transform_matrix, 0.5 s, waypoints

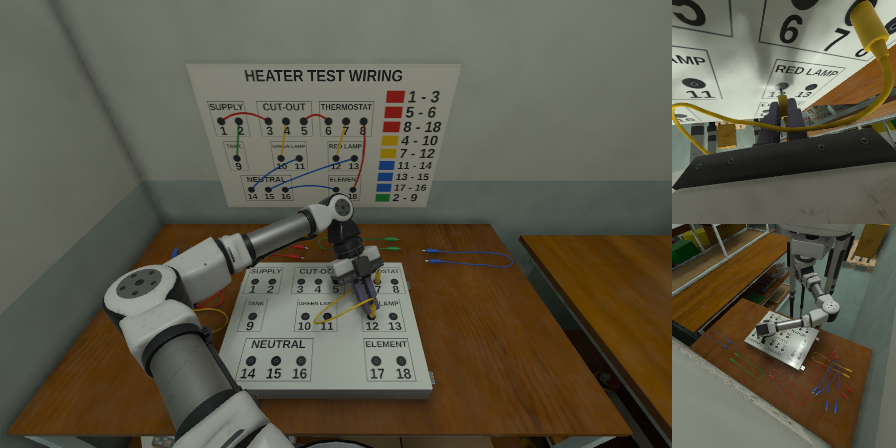R 614 -75 87, -56 -35 -75, 50 -86 3, 11. Base. Head 0 39. Camera 253 0 612, 78 0 -63, 0 -100 0
matrix: 0.656 0.502 -0.563 0.614 0.359 -0.864 -0.353 -0.075 -0.664 0.029 -0.748 0.087; gripper: 0.011
base: 0.000 0.000 0.000
head: 0.001 0.684

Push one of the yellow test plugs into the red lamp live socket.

matrix: 0.662 0.502 -0.556 0.615 0.365 -0.864 -0.346 -0.076 -0.655 0.026 -0.755 0.086; gripper: 0.000
